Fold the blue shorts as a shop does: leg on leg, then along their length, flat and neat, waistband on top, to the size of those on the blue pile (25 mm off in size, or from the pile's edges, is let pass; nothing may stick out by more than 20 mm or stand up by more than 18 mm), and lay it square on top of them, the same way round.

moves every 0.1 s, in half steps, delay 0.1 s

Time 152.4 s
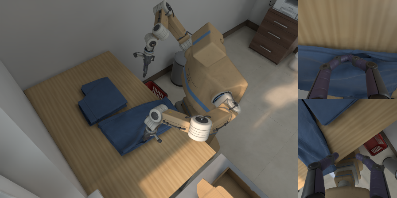C554 R504746483487599489501511599044t500469646i500530647e530673544 L514785388496599515423507437000t500507643i500496642e567701359

L505498502t500474483i500534474
Li500535474
hold
hold
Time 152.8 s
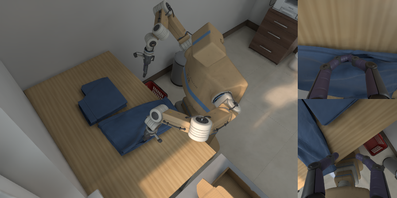C554 R504746483487599489501511599044t500469646i500530647e530673544 L514785389496599515423507437000t500506643i500496642e567701359

Li500535473
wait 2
L504494498
L505490496
L504490494
L504490494
L504490494
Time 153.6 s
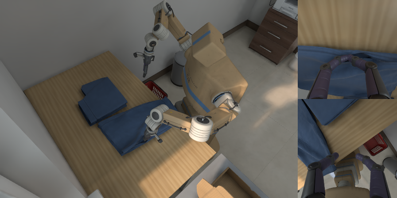C554 R504746483487599489501511599044t500469646i500530647e530673544 L514784388496599515423507437000t500506643i500496642e567701359

L504490494t500474482
Lt500502503i500497504
Lt500501503
hold
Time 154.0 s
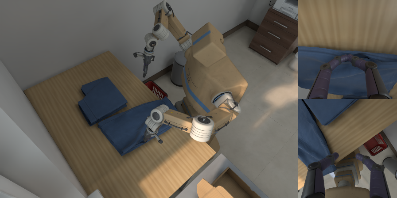C554 R504746483487599489501511599044t500469646i500530647e530673544 L515783386496599515423507437000t500506643i500496642e568700358

Lt500497500i500502501
Lt500493497i500509496
L503496507497500503500t500496497i500506497
L504496514496500506500t500502499i500499499
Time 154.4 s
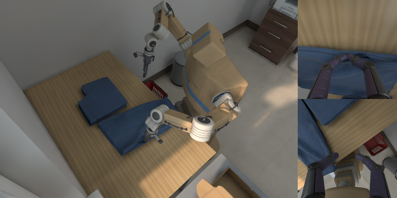C554 R504746483487599489501511599044t500469646i500530647e530673544 L515783386496599515423507437000t500507646i500494646e568700358

L503496516496500506500t500506500i500494501
L501496517497500503500t500507501i500492501
L501496517495500504500t500506501i500492501
L503496516495500504500t500504500
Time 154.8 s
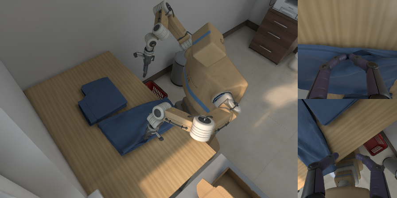C554 R504746483487599489501511599044t500469646i500530647e530673544 L515782390493599512422502437008t500513646i500489646e568700358

L503500512
L502504508i500499500
L501508506
L500506504
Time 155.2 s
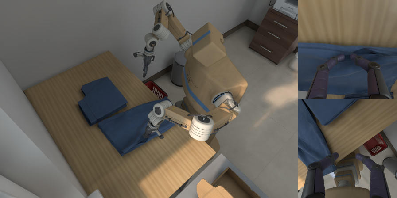C554 R504746483487599489501511599044t500469646i500530647e530673543 L515783392491599510422500437014t500516646i500485647e568700359

L500506504
L500506504
L500504504
hold
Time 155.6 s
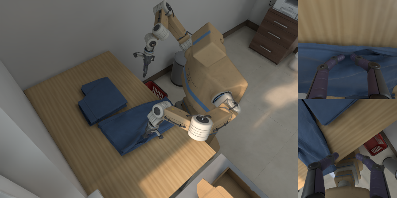C554 R504746483487599489501511599044t500469646i500530647e530673543 L514785393491599511422500437014t500516646i500485647e567701360

hold
L503496501
hold
L505496497
L508498494
L510498493
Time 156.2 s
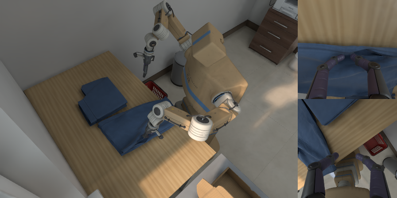C554 R504746483487599489501511599044t500469646i500530647e530673544 L515785392491599511422500437014t500516646i500485647e567701359

L510498493
L507498492
L507498492
L509496491
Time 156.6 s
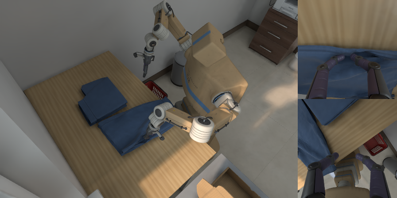C554 R504746483487599489501511599044t500469646i500530647e530673544 L516785391491599511422500437014t500516646i500485647e568701358

L510496493
hold
hold
hold
